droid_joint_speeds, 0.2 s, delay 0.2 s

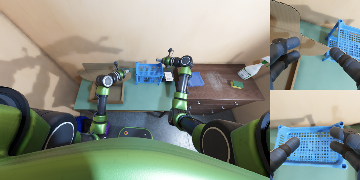R joints 8 16 98 59 -83 66, 693 -172 1143, 72 22 -66, 17 -97 -14, 44, tips 0 -31 146, 12 30 146, -12 30 146. L joints -4 -9 127 38 -63 89, 559 139 1143, 75 4 -66, 17 -98 14, 44, tips 0 31 145, 12 -30 147, -12 -30 147. Torso joints 789. Base. Camera 96 2 1773, 43 3 -90, 7 -100 0

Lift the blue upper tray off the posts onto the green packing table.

[-0.01, 0.01, -0.01, 0.00, 0.01, 0.00, 0.65, 0.000, 0.000, 0.000, 0.000, 0.000, 0.000, 0.000, 0.000, 0.000, 0.01, 0.01, -0.01, 0.01, 0.00, -0.01, 0.65, 0.000, 0.000, 0.000, 0.000, 0.000, 0.000, 0.000, 0.000, 0.000, 0.000, -0.023, -0.031, -0.22]
